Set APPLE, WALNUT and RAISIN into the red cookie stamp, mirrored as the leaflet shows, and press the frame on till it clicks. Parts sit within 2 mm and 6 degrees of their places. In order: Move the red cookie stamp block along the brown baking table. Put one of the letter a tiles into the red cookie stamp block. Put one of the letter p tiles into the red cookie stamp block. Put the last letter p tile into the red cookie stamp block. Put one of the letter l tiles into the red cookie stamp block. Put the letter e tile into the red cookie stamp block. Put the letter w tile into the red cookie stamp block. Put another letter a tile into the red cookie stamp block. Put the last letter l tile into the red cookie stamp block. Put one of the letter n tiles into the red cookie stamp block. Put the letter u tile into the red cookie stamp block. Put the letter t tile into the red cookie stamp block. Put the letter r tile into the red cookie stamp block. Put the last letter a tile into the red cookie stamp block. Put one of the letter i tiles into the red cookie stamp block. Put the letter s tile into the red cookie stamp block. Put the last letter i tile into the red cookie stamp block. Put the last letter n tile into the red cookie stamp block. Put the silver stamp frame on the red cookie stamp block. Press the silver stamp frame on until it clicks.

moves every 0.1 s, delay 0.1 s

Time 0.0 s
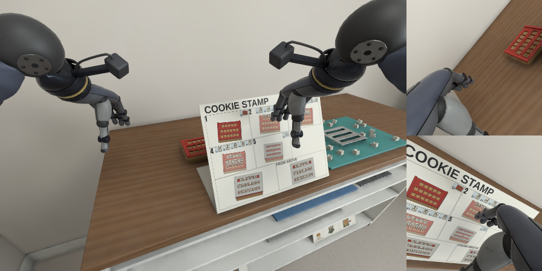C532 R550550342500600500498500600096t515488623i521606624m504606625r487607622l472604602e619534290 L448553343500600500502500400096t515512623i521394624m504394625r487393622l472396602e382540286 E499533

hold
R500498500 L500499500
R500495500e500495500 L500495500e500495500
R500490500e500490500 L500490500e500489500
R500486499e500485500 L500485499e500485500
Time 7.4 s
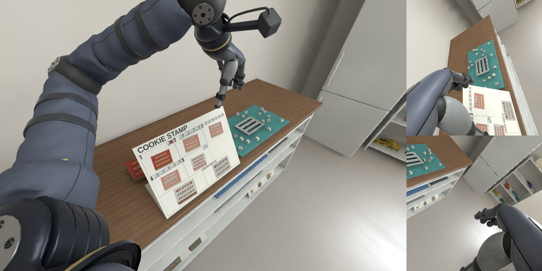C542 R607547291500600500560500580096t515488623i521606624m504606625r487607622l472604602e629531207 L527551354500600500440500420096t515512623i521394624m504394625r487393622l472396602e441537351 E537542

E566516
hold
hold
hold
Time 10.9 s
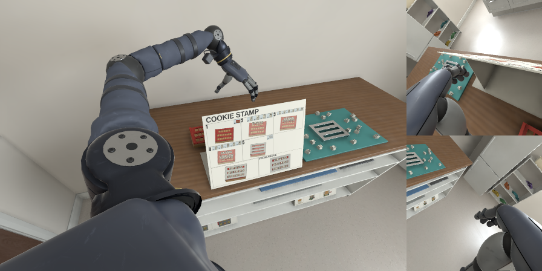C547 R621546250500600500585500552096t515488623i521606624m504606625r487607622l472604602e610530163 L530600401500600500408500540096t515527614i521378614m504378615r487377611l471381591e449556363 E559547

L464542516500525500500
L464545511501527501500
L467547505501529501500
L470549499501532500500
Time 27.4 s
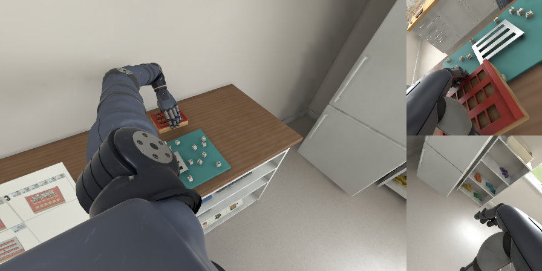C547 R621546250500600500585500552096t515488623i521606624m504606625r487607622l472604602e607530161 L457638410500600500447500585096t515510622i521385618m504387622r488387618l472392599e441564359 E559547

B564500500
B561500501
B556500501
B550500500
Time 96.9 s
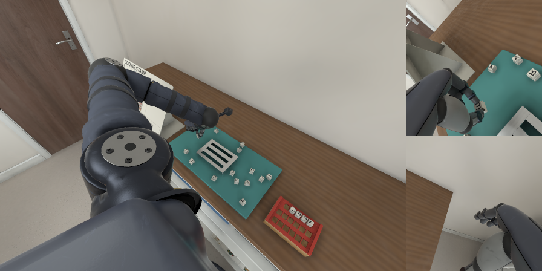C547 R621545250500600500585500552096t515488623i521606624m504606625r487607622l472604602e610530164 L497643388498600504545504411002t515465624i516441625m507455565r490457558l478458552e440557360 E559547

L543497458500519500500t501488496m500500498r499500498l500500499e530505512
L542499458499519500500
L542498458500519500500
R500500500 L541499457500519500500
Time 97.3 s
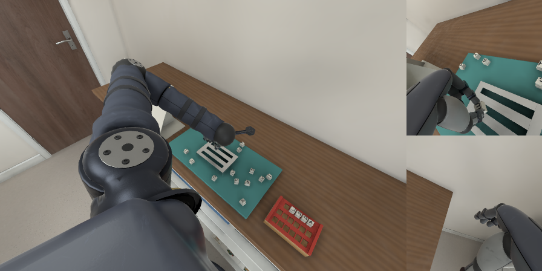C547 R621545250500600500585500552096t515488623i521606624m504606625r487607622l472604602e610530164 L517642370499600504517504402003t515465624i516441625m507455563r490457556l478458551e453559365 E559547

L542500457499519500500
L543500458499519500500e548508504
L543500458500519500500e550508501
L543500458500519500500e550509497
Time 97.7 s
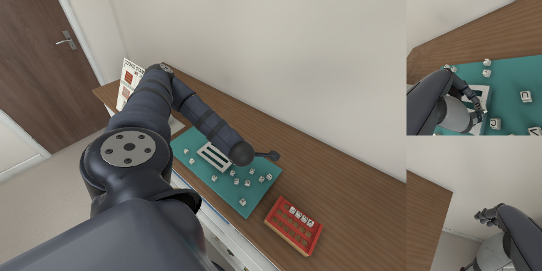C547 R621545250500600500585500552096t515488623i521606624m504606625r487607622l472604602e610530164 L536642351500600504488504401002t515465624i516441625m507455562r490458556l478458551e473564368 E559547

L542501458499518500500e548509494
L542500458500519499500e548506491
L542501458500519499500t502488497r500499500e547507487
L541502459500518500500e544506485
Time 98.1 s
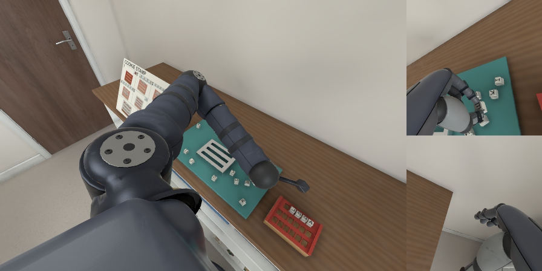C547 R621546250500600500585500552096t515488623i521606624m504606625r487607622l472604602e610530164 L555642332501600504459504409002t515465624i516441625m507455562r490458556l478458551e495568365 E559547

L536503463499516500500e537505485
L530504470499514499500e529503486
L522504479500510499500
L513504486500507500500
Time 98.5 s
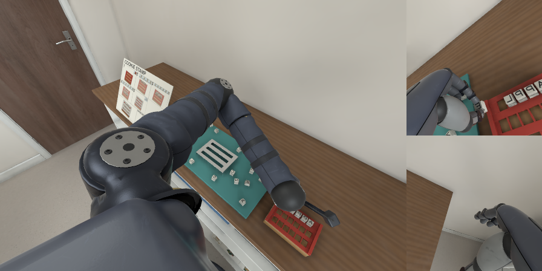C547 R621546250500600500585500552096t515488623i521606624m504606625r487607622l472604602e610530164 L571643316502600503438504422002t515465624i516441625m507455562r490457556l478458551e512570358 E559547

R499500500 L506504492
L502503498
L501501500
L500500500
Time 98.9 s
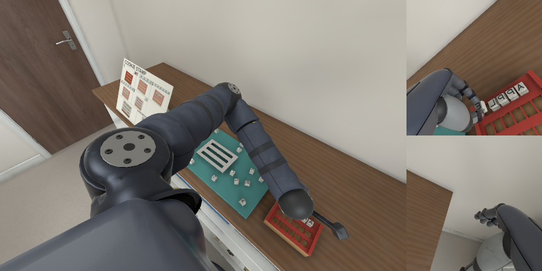C547 R621546250500600500585500552096t515488623i521606624m504606625r487607622l472604602e610530164 L575645312502600503433504426002t515465624i516441625m507455562r490457556l478458551e516571356 E559547

L500500500500501499500
hold
L499500500500500500500
hold
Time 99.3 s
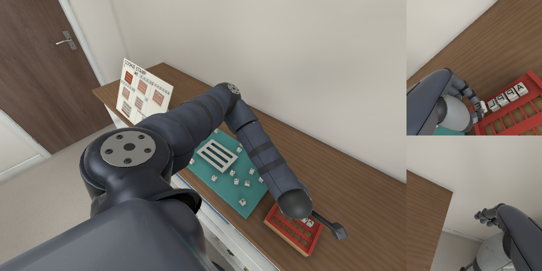C547 R621546250500600500585500552096t515488623i521606624m504606625r487607622l472604602e610530164 L576645312503600503433504426002t515465624i516441625m507455562r490457556l478458551e516571356 E559547

L500504500500499500500t503488496i501511497
L500508500500498500500
L500509500
L500507500
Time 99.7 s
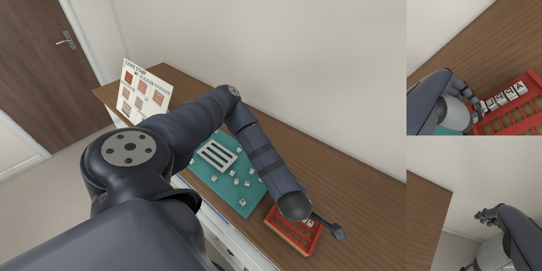C547 R621546250500600500585500552096t515488623i521606624m504606625r487607622l472604602e610530164 L575648312503600503434504425002t517465624i516440625m507455562r490457556l478458551e516573356 E559547

L500505500
L500504500
L500504500
L500504500t500489496i502512496
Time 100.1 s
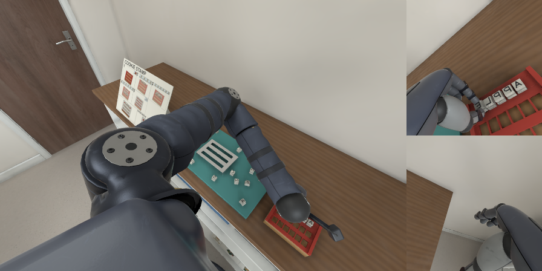C547 R621546250500600500585500552096t515488623i521606624m504606625r487607622l472604602e610530164 L576650312503600503434504425002t517464624i516440625m507455562r490457556l478458551e516574355 E559547

hold
hold
hold
hold
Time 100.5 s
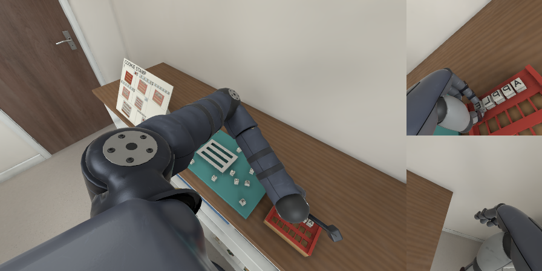C547 R621546250500600500585500552096t515488623i521606624m504606625r487607622l472604602e610530163 L576651312503600503434504425002t516465624i516440625m507455562r490457556l478458551e516575355 E559547

Lt501492497i501509497
Lt500497499i500503499
Lt500501500i500499500
Lt500502500i500498500
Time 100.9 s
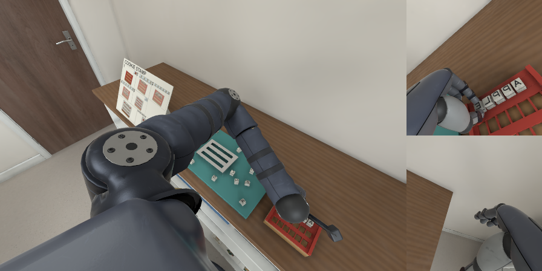C547 R621546250500600500585500552096t515488623i521606624m504606625r487607622l472604602e610530164 L576651312503600503434504425003t515465624i516440625m507455562r490457556l478458551e516575355 E559547

Lt500503500i500497500
Lt500503500i499497500
Lm500500501r500501501l500500501
Lt500502500i500498500m500501505r500502503l501502503
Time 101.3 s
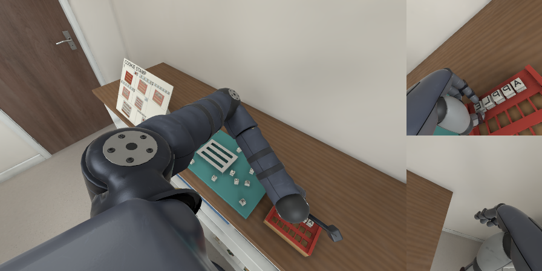C547 R621546250500600500585500552096t515488623i521606624m504606625r487607622l472604602e610530164 L576651312503600503434504425008t515469624i515436626m507455562r490457556l478458551e516575355 E559547

L500499500m500503506r500501503l501503504
L500490500498500502500t500502501m500501507r500502506l501501504
L500482501497500503500m500500504r500500504l500500502e498485506
L500481505498503502500m500500503r500500503l500500502e494483508
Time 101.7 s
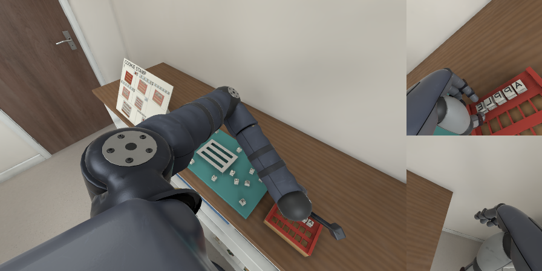C547 R621546250500600500585500552096t515488623i521606624m504606625r487607622l472604602e610530164 L576648312501600501434502425010t515471624i515435626m507457569r490459561l478460555e516574355 E559547

L499482510499508501500m499500502r500500502l500500502e486482512
L497476518499515500500m499500502r500500502e472476518
L493469525500522500500m500500502r500500502l501500502e458469522
L486463529500529500500m500500502r500500502e441464523
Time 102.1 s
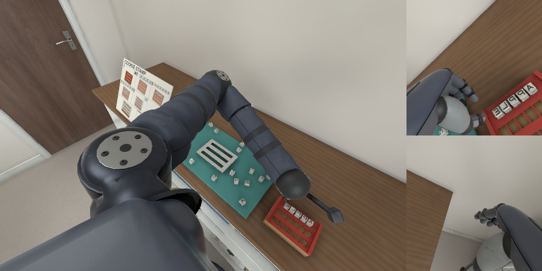C547 R621546250500600500585500552096t515488623i521606624m504606625r487607622l472604602e610530164 L575638318500600500422500437010t515471625i515435626m506457572r490459564l478460558e509565361 E559547

Re500500501 L479461529500533500500m500499502e429464519
L474465523499535500500l500500501
L470472515499535501500m500499501r500501501
L468483506500534500500
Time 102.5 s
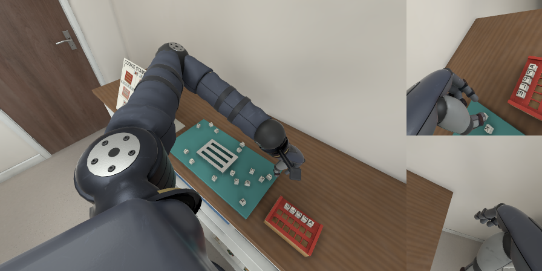C547 R621545250500600500585500552096t515488623i521606624m504606625r487607622l472604602e611530163 L565622329499600500401499483011t515471625i515435626m506457574r490459565l478461559e481550368 E559547

L467493499500532500500
L466505493500532500500
L465516487499534500500
L467529483499535501500
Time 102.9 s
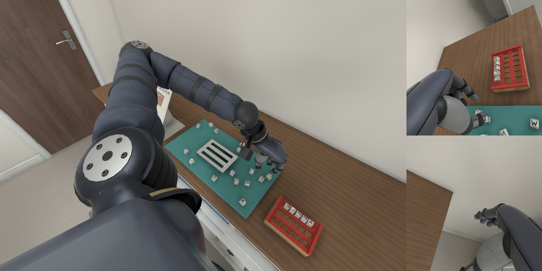C547 R621545250500600500585500552096t515488623i521606624m504606625r487607622l472604602e610530164 L550621328501600501405500533011t515471625i515435626m506457574r490460566l478461559e459549366 E559547

Re500500500 L471541480500536501500e502514501
L478547482500533501500e514517503
L487546487500526501500
L494538492500518500500
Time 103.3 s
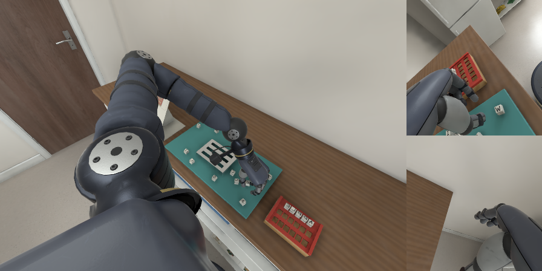C547 R621545250500600500585500552096t515488623i521606624m504606625r487607622l472604602e611530164 L539638320500600500433500574011t515471625i515435626m506457574r490460566l478461559e458554366 E559547

L497527496500510500500
L498517499500504500500
L499508500
L500503499
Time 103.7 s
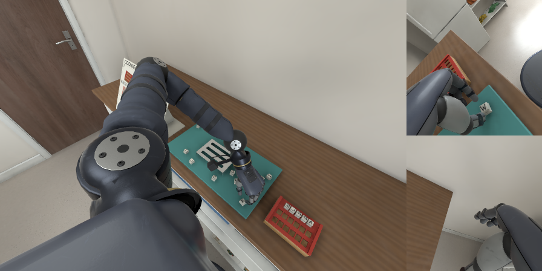C547 R621545250500600500585500552096t515488623i521606624m504606625r487607622l472604602e610530164 L538649318500600500444500583011t515471625i515435626m506457574r490460566l478461559e465559367 E559547

hold
L500500500
L500500500500501500500
hold
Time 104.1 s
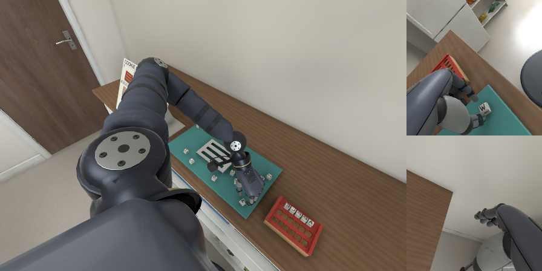C547 R621545250500600500585500552096t515488623i521606624m504606625r487607622l472604602e610530164 L538650318500600500444500583011t515471625i515435626m506457574r490460566l478461559e466559367 E559547

hold
L500505499500499500500
L501510498
L501511498500499500500
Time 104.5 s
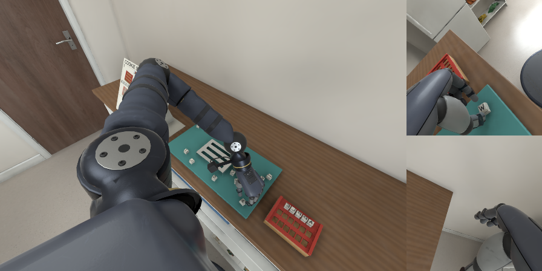C547 R621545250500600500585500552096t515488623i521606624m504606625r487607622l472604602e610530164 L538651318500600500444500583011t515471625i515435626m506457574r490460566l478461559e466560368 E559547

L500510499
L499507500
L499505500
hold
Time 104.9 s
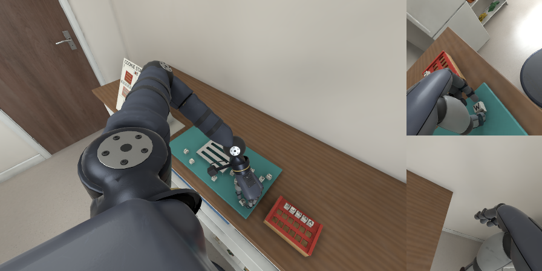C547 R621545250500600500585500552096t515488623i521606624m504606625r487607622l472604602e610530164 L538655317500600500443500582011t515471625i515435626m506457574r490460566l478461559e468562368 E559547

hold
Lt500494500i500505500
hold
Lt500493500i500506500
L500500500t500497499i500503499
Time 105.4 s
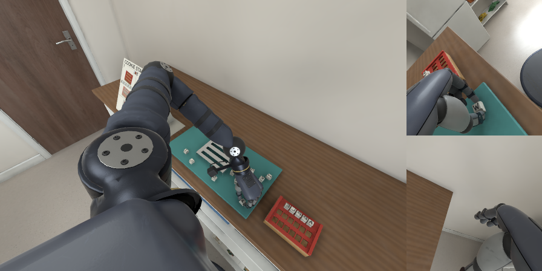C547 R621545250500600500585500552096t515488623i521606624m504606625r487607622l472604602e610530164 L538655317500600500443500582006t515468625i515437626m506457574r490460566l478461559e468562368 E559547

Lt500492497i501508497m500500499r500500499l501500499
Lt501492497m500500497r500500497l501500498
Lt501491498i501508498l501500497
Lt501491498m500500497r500500497
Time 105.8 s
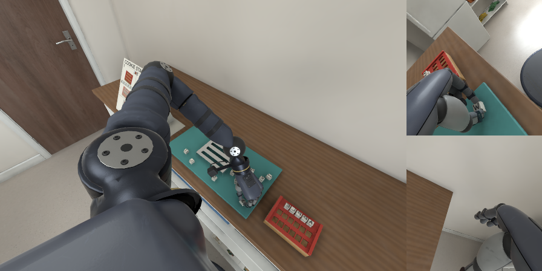C547 R621545250500600500585500552096t515488623i521606624m504606625r487607622l472604602e610530164 L538655317500600500443500582003t515466624i516440625m506456573r490460565l479461558e469562368 E559547

Lt501490497i501508498m500500497r500500497l500500498
Lt501489496i501509497m500500497r500500497l500500498
Lt501488496i502511497m500500497r500500497l500500498
L500500501
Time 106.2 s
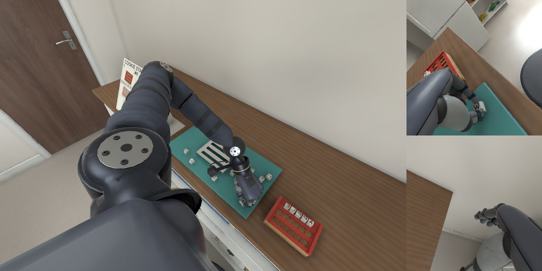C547 R621545250500600500585500552096t515488623i521606624m504606625r487607622l472604602e610530164 L538655317500600500443500582002t515465624i516441625m506456569r490460561l479460555e469562368 E559547

L500491501t501487496i502512496m500500497r500499497l501499498
L501482500500499500500e495491500
L503481500498497499500e493491500
L507484500497493498500t502487496m500500497r500499498l500499498
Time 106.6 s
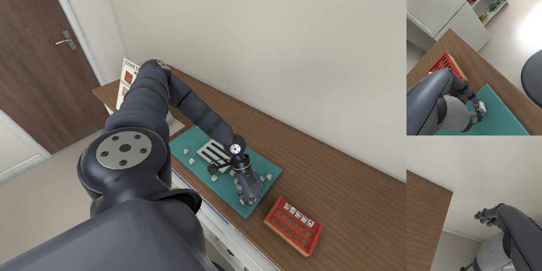C547 R621545250500600500585500552096t515488623i521606624m504606625r487607622l472604602e610530163 L538651317500600500442500582002t515465624i516441625m507456566r490460558l479460553e467560367 E559547

L516486500498486498500
L524488499499480499500e507497501
L529491499500477500500m500499499r499499499e509505501
L531492499500476500500e508514500
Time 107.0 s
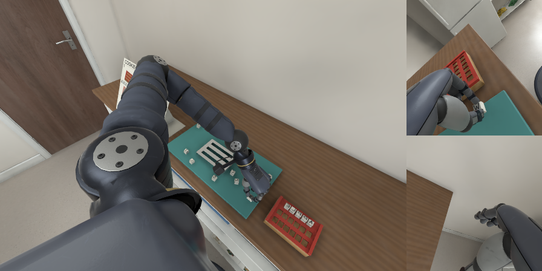C547 R621545250500600500585500552096t515488623i521606624m504606625r487607622l472604602e611530164 L545645317503600497427504569002t515465624i516441625m507456563r490459557l479459551e467558368 E559547

L533493499500474500500e512523498
L539494500500471500500r500498499e520528497
L544495499500467500500
L545496495501466500500
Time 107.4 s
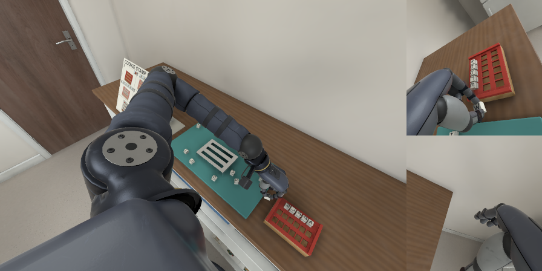C547 R621545250500600500585500552096t515488623i521606624m504606625r487607622l472604602e611530164 L560642317503600499406503535002t515465624i516441625m507455563r490458556l479458551e473567367 E559547

L542497489501466499500
L536498482501465499500
L529500475500465500500e555531476
L522503467500466500500e557531468
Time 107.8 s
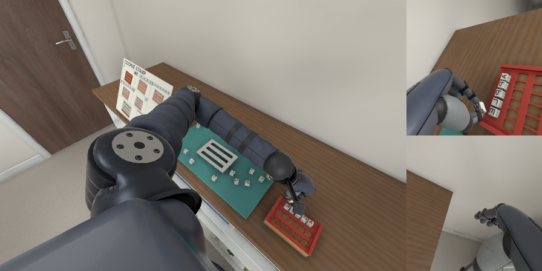C547 R621545250500600500585500552096t515488623i521606624m504606625r487607622l472604602e610530163 L579640313503600500401504484002t515465624i516441625m507455563r490457556l479458551e492580362 E559547

L515505463501467500500e555531461
L508506463501471501500e549524460
L503507467501477501500e539518463
L500507476501484500500e525514471
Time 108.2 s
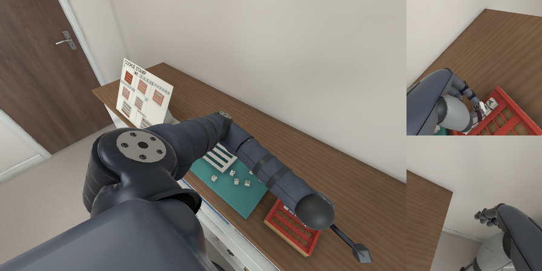C547 R621546250500600500585500552096t515488623i521606624m504606625r487607622l472604602e610530164 L586642298503600501421503439002t515465624i516441625m507455563r490457556l479458551e515593347 E559547

L498507484501489500500
L498505493
L499503498500498501500
hold
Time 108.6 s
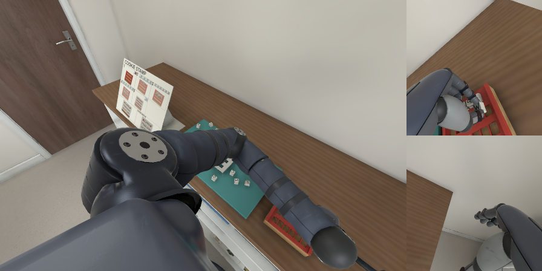C547 R621546250500600500585500552096t515488623i521606624m504606625r487607622l472604602e610530164 L586645290503600503433504426002t515465624i516441625m507455563r490457556l479458551e523598338 E559547

hold
L501505499500501500500
L501509498
L500509499
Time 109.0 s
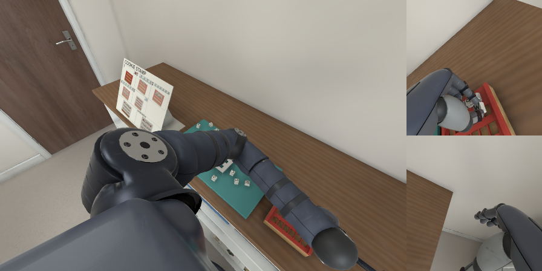C547 R621546250500600500585500552096t515488623i521606624m504606625r487607622l472604602e610530164 L586646290502600503433504426002t515465624i516441625m507455563r490457556l479458551e523598337 E559547

L500507500
L500506500
L500504500
L500504500
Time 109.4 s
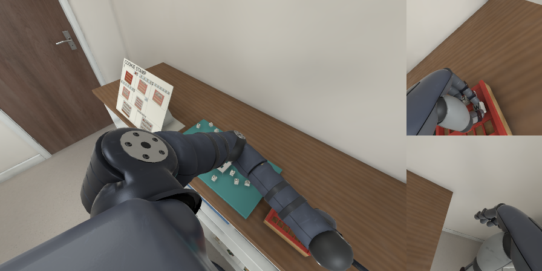C547 R621546250500600500585500552096t515488623i521606624m504606625r487607622l472604602e610530164 L587649290502600503433504426002t515465624i516441625m507455563r490457556l479458551e522600336 E559547

L500504500
hold
hold
hold
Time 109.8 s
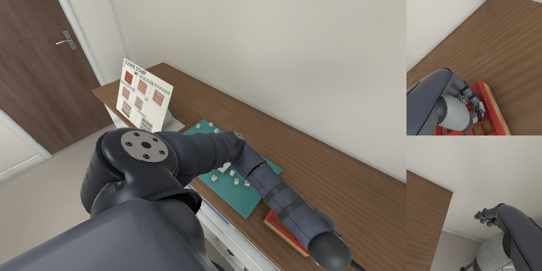C547 R621546250500600500585500552096t515488623i521606624m504606625r487607622l472604602e610530164 L587651290502600503433504426002t515465624i516441625m507455563r490457556l479458551e522600336 E559547

Lt501493498i501506498
Lt500501500i500501500
Lt500502500i500499500
Lt500503500i500497500
Lt500504500i499496500
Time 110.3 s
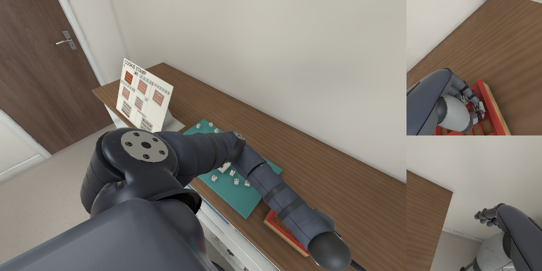C547 R621546250500600500585500552096t515488623i521606624m504606625r487607622l472604602e610530164 L587651290502600503433504426005t515467624i516439626m507455563r490457556l479458551e522600336 E559547

hold
Lt500503500m500500502r500501502l500501502
Li500499500m500500504r500504503l501503503
Lm500500505r500501505l500502505
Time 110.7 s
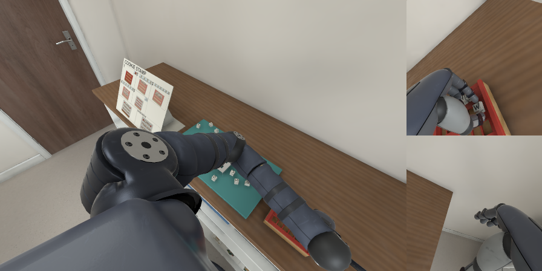C547 R621546250500600500585500552096t515488623i521606624m504606625r487607622l472604602e610530164 L587651290502600503433504426010t515470624i515436626m507455564r490457557l478459552e522600336 E559547

Lm500503506r500501503l500501503
L500495500499500501500m499501506r500500506l500500502
L500486500498500502500m499500505r500501505l501500502
L498484504498499502500
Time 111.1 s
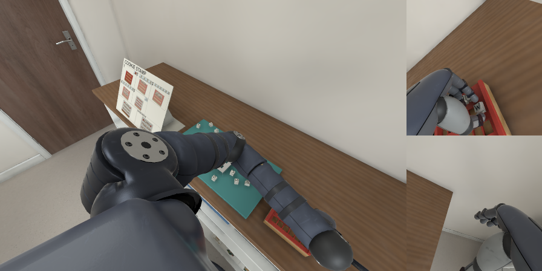C547 R621546250500600500585500552096t515488623i521606624m504606625r487607622l472604602e610530164 L587649290501600502433502426010t515471624i515435626m506457571r490460563l478461556e522600336 E559547

L494489511499497501500m500500502r500500502l500500502e496493510
L489495521499494500500m500500502l500500502e489494514
L483497530499491500500
L477498540500489500500
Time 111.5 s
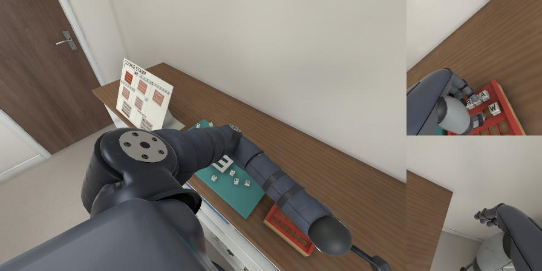C547 R621546250500600500585500552096t515488623i521606624m504606625r487607622l472604602e610530164 L583645297500600500438500422010t515471624i515435626m506457574r490460566l478461558e520597341 E559547

L472499549501487500500e465494526
L470499553500485501500l500500501e461491526
L469499554500484501500e459489524
L469500553500484500500e458488521
